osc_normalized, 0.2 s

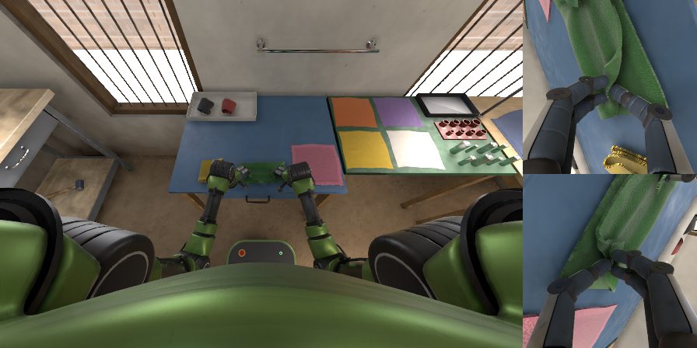R 498 -82 788, 57 45 -69, 38 60 71, 0, tips 0 -7 143, 12 11 146, -12 7 145. L 496 78 790, 58 -44 -69, -54 42 -73, 0, tips 0 8 143, 12 -10 146, -12 -8 145. Base. Head 0 63. Camera 95 0 1575, 45 0 -89, 0 -100 0

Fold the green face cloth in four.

[0.008, 0.010, 0.009, 0.000, 0.000, 0.000, 0.93, 0.000, -0.078, 0.029, 0.000, 0.059, 0.016, 0.000, 0.056, 0.019, 0.006, -0.005, 0.007, 0.000, 0.000, 0.000, 0.92, 0.000, 0.074, 0.026, 0.000, -0.060, 0.019, 0.000, -0.060, 0.019, 0.000, 0.000, 0.000, 0.000, 0.000]
